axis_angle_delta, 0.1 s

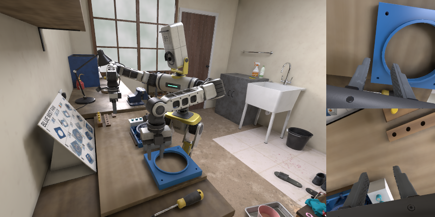R 426 -222 146, 0 0 -100, -62 -79 0, 46. L 582 222 110, 1 1 -100, -80 59 -1, 39. Base. Camera 990 535 514, -77 -53 -36, -58 82 3

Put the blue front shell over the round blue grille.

right position: 1.1 -3.9 0.3
left position: -0.2 -1.0 0.1; rotation: -0.02 0.10 1.00 5.2; gripper: 3.6
